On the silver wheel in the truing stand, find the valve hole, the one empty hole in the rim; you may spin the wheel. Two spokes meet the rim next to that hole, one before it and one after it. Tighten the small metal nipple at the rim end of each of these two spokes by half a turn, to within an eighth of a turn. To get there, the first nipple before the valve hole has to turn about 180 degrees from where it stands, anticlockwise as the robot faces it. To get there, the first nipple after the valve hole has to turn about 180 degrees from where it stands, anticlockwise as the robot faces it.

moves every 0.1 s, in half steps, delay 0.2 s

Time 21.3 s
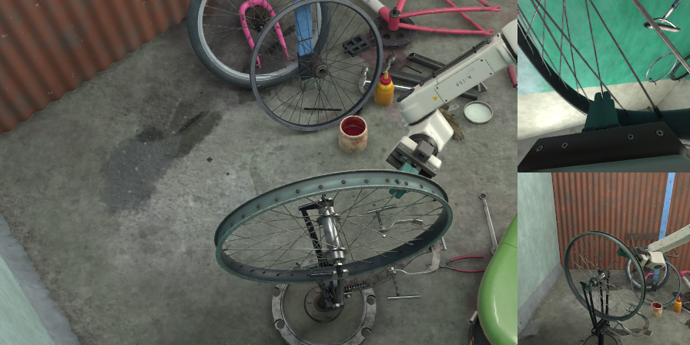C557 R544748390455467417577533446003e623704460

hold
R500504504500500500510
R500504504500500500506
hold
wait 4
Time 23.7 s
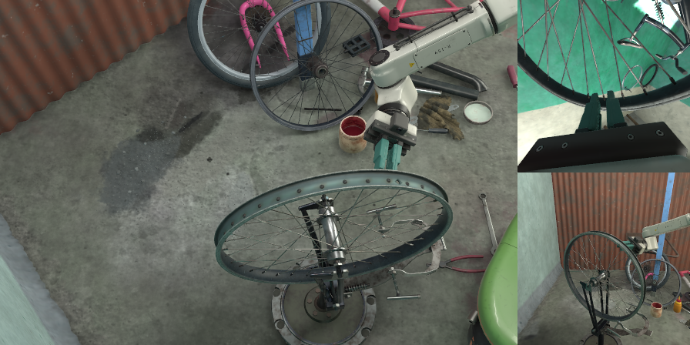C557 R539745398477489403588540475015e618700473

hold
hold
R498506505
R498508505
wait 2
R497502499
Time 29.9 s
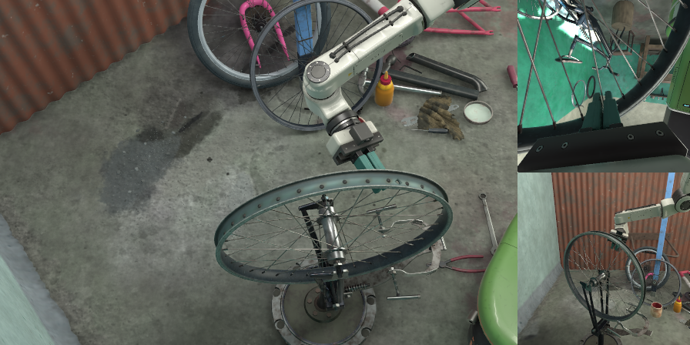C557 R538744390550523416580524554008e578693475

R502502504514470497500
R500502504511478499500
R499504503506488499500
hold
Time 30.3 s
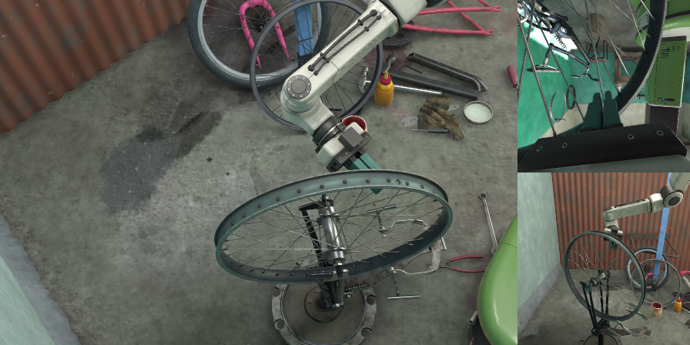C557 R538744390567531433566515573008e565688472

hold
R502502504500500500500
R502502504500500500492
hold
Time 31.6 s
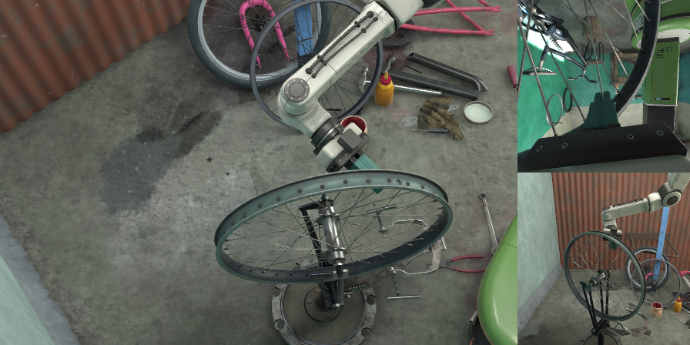C557 R538744390563530428570517569004e568689473

R498502501479534502500
R496502502479534504500
R498502501479534504500
R498502501479534504500
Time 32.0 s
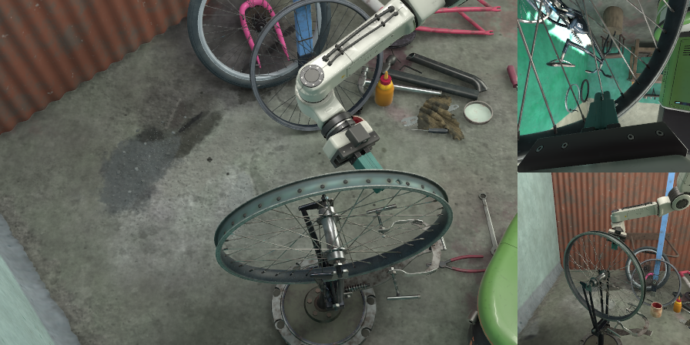C557 R538744390545521413583525550003e583694476

R498502501480534506500e563522488
R496502502480534506500
R496502502480534506500
R496502502482534505500
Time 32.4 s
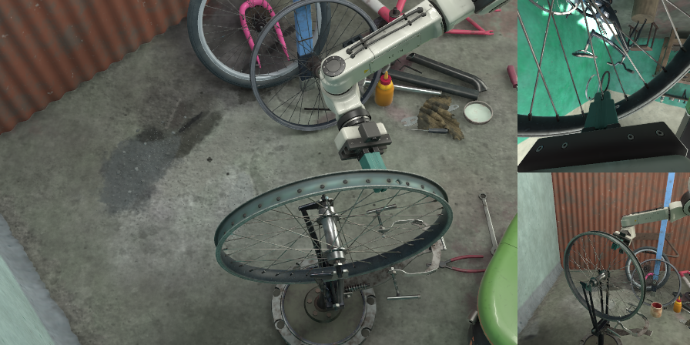C557 R537744390521509403591533523003e598699474

R498502501483534506500
R499502503483536506500
R499502503483536506500
R497502504485536505500
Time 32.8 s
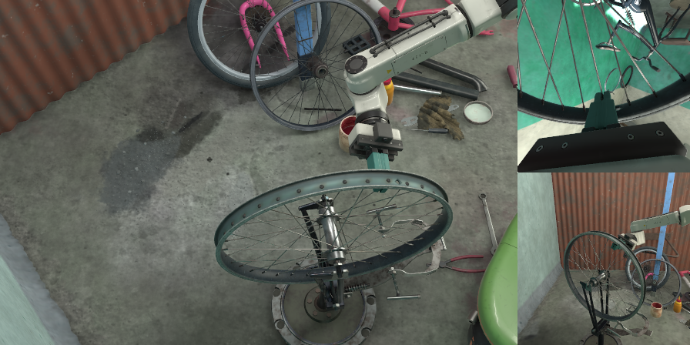C557 R537744390491495401591539490003e611701471

R497502504485536505500
R499502503485536505500
R499502503485534505500
R497502504487530505500
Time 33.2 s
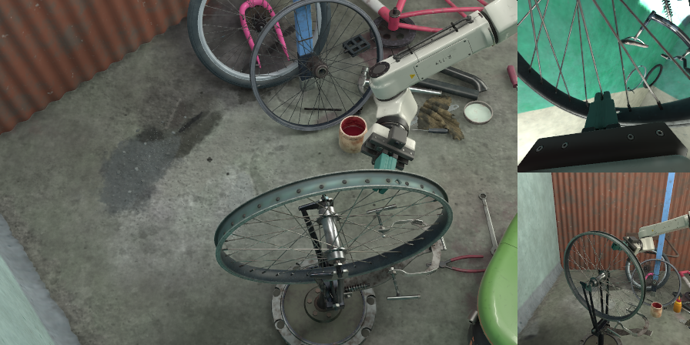C557 R536744390468485406584540465003e621702467

R497504504491522500500e515502486
R499504503495514498500
R502504504497506499500
hold
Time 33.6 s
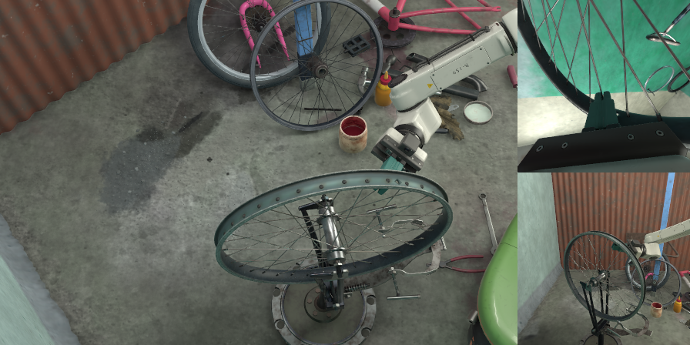C557 R536743390451476416574540446003e625702464

hold
R499504503499500498510
R499504503499500498506
hold
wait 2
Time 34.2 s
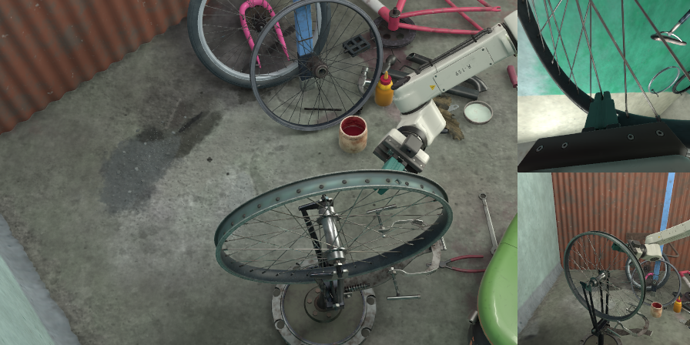C557 R536743390450476417573539445003e625702463

hold
hold
R499504503502494499500
R501504502505486497500
R501504502509476495500
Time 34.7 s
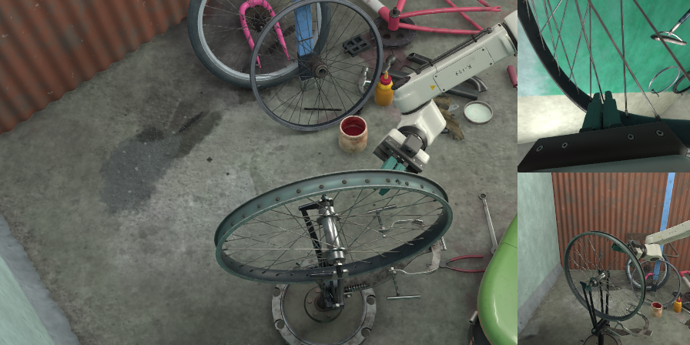C557 R536744390450476417574539445008e625702464

R501504502512468496500
R501504502513464495500
R501504502515464495500
R501504502514464493500
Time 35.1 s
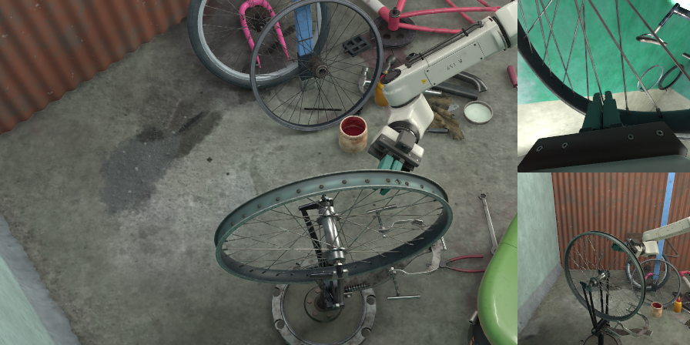C557 R536744390470485406585540466008e619701468

R501504502516464492500e445494519
R501504502517464494500
R502504504518464495500
R502504504517464494500
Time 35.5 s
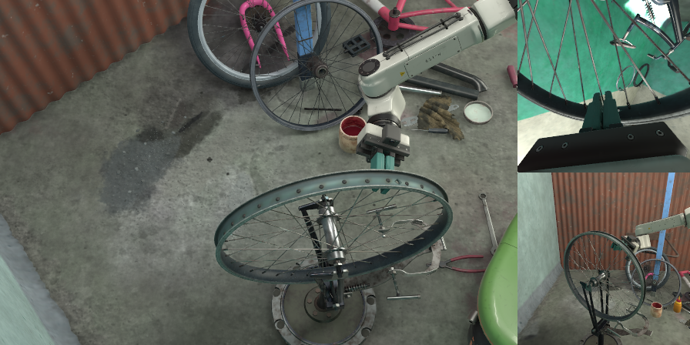C557 R537744390493496400592538492008e608700473

R502504504517466494500
R502506504518466495500
R502504504518464495500e425486502
R499504503518464495500
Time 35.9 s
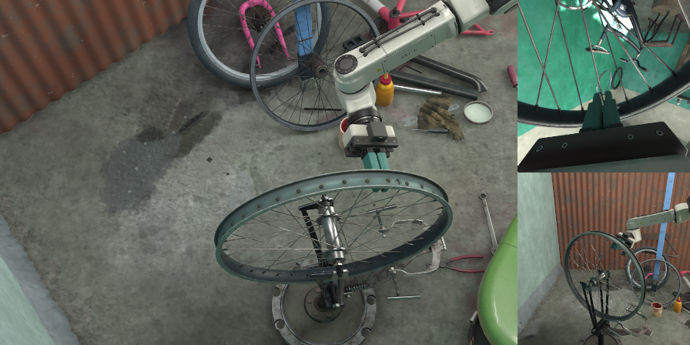C557 R537744390519508402592534521008e596698475

R500504504518466495500
R502502504517466498500
R502504504517466498500
R502504504519466497500e417472482
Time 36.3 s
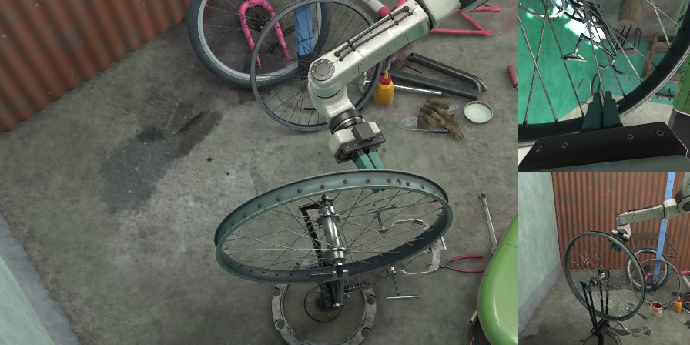C557 R538744390544520412584526548008e580694475

R500502504519468497500
R500502504513474500500
R502504504508482498500
hold
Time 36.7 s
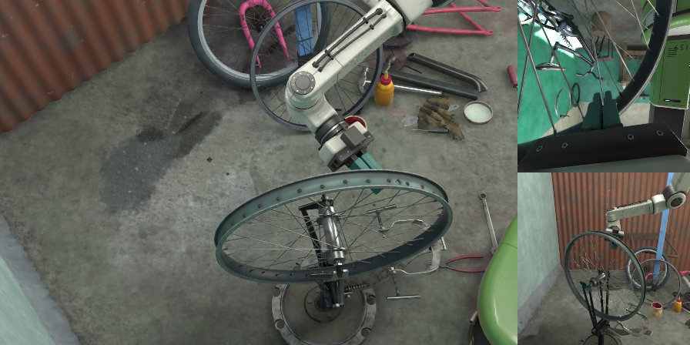C557 R538744390565530431568517571008e566688473

hold
R499502503500500500500
R499502503500500500492
hold
